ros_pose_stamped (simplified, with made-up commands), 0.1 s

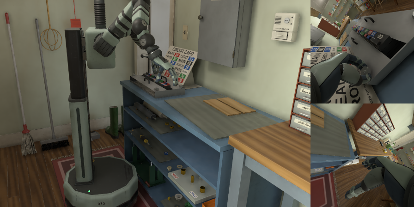R 343 -536 248, 0 0 -100, 77 -64 0, 81, tips 13 -10 103, 18 89 104, 3 90 105, -11 90 102. L 465 439 68, 1 -2 -100, -26 96 -2, 20, tips 13 -22 104, 19 -55 105, 5 -55 104, -9 -36 47. Base. Camera 74 -1700 566, 17 93 -33, 98 -18 1
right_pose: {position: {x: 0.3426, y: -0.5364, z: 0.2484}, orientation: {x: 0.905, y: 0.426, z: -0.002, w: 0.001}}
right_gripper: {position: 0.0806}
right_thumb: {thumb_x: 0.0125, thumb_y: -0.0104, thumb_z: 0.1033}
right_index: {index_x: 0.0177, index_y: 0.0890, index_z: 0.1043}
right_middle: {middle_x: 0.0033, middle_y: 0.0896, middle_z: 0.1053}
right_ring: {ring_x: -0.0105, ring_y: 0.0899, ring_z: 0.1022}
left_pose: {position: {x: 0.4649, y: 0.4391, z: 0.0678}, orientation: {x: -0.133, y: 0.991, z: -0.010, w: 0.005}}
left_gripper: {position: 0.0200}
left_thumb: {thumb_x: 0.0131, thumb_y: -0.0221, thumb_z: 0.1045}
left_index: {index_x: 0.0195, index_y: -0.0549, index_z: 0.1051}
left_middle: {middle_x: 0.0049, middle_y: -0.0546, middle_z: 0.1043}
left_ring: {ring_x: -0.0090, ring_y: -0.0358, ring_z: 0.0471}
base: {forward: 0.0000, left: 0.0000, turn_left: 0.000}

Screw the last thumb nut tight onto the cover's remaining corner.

right_pose: {position: {x: 0.3426, y: -0.5364, z: 0.2483}, orientation: {x: 0.905, y: 0.426, z: -0.002, w: 0.000}}
left_pose: {position: {x: 0.4640, y: 0.4394, z: 0.0670}, orientation: {x: 0.091, y: 0.996, z: -0.007, w: 0.003}}
left_gripper: {position: 0.0052}
left_thumb: {thumb_x: 0.0143, thumb_y: -0.0448, thumb_z: 0.0972}
left_index: {index_x: 0.0185, index_y: -0.0455, index_z: 0.1021}
left_middle: {middle_x: 0.0048, middle_y: -0.0462, middle_z: 0.1012}
left_ring: {ring_x: -0.0091, ring_y: -0.0358, ring_z: 0.0471}
base: {forward: 0.0000, left: -0.0002, turn_left: 0.000}
